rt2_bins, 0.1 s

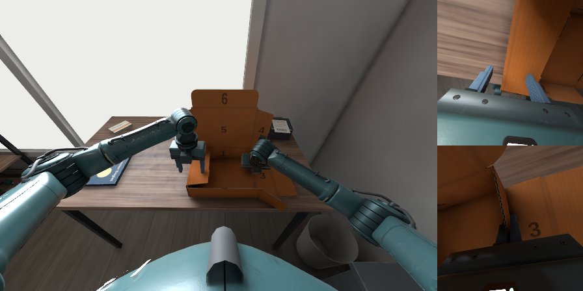R 553 -132 18, 42 -2 -91, -4 -100 0, 3. L 476 113 97, -1 1 -100, -2 -100 -1, 70. Base. Camera 111 2 547, 74 2 -67, 3 -100 0

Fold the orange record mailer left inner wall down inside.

0 128 128 128 128 128 128 248 129 129 120 128 128 128 92 128 128 128
